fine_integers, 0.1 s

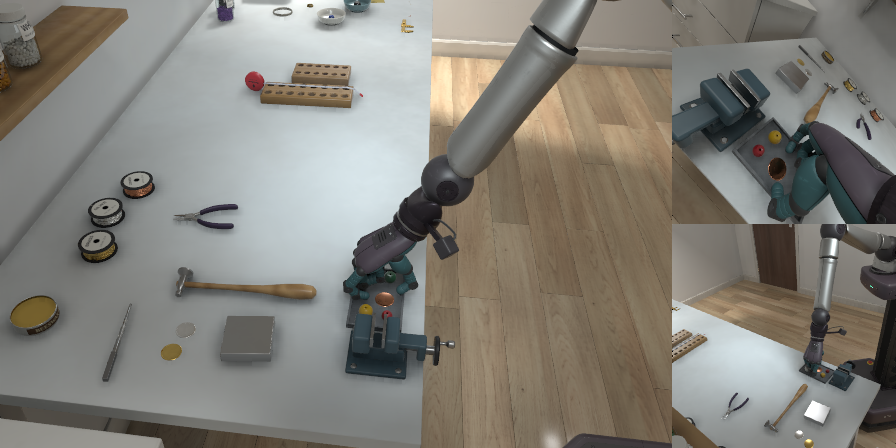R 487 338 9, -6 -9 -99, 50 86 -11, 30, tips 16 14 111, 17 73 109, 6 44 66, -10 42 58, -22 41 53. Camera -26 826 748, 61 -47 -64, -61 -79 0
48703,33791,944,-8166,-29987,1608,2992,1561,1361,11057,1667,7325,10931,631,4383,6565,-974,4187,5849,-2188,4123,5293

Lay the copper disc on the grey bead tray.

48843,33673,3522,-8276,-30292,1633,4858,1524,309,12405,1537,8902,12404,631,4388,7180,-974,4039,6390,-2188,4039,5527
